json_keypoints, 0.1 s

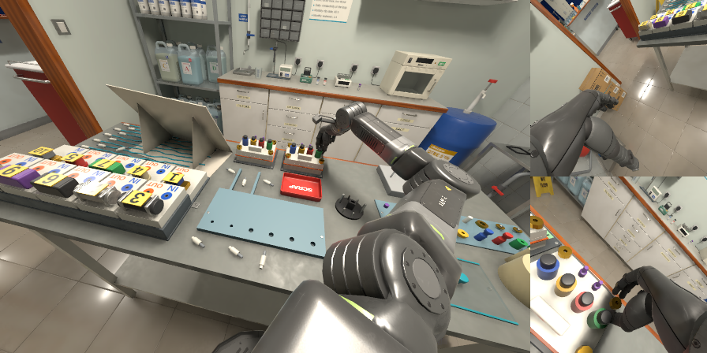R 335 -743 75, 0 0 -100, 69 -73 0, 28, tips 15 25 125, 24 69 126, 6 69 125, -9 39 65, -22 39 59. L 260 521 330, 0 0 -100, -100 0 0, 96, tips 15 12 123, 21 -106 124, 4 -106 125, -13 -107 122, -28 -104 102. Base. Head -48 38. Camera 96 -65 477, 47 -59 -66, -74 -67 7
{"right": {"points": [335.4, -742.5, 194.9, 318.6, -725.0, 75.0, 351.9, -760.1, 74.9], "thumb": [14.6, 25.5, 124.5], "index": [23.5, 68.6, 125.7], "middle": [5.8, 69.0, 125.1], "ring": [-9.4, 39.3, 64.9], "little": [-21.6, 39.3, 59.4]}, "left": {"points": [260.0, 521.5, 450.1, 201.5, 521.3, 330.3, 317.5, 521.5, 329.9], "thumb": [15.1, 12.0, 123.1], "index": [21.1, -105.7, 124.2], "middle": [4.0, -106.2, 125.3], "ring": [-12.5, -106.9, 121.5], "little": [-28.1, -104.4, 102.2]}, "base": [0.0, 0.0, 0.000], "head": [-0.841, 0.655]}

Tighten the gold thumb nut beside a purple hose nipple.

{"right": {"points": [335.6, -742.8, 198.1, 318.8, -725.3, 78.2, 352.1, -760.4, 78.1], "thumb": [14.3, 24.8, 124.5], "index": [23.5, 68.5, 125.7], "middle": [5.6, 69.3, 124.9], "ring": [-10.4, 40.2, 65.6], "little": [-21.2, 39.3, 58.9]}, "left": {"points": [259.8, 521.4, 450.3, 201.3, 521.1, 330.6, 317.3, 521.3, 330.0]}, "base": [0.0, -0.1, 0.000]}
